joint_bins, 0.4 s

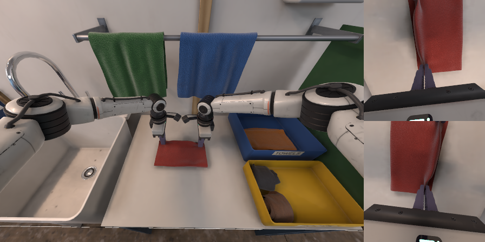R joints 89 16 -116 73 97 -65 -33, 522 -99 814, 0 -1 -100, 100 -2 0, 5. L joints 83 17 -106 69 90 -71 -39, 538 100 813, 0 0 -100, -100 3 0, 5. Torso joints 387. Base. Head 0 45. Camera 151 0 1358, 71 0 -71, 0 -100 0

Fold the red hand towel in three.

128 127 128 125 124 131 128 56 128 126 129 124 125 130 126 57 128 128 128 128 128 128
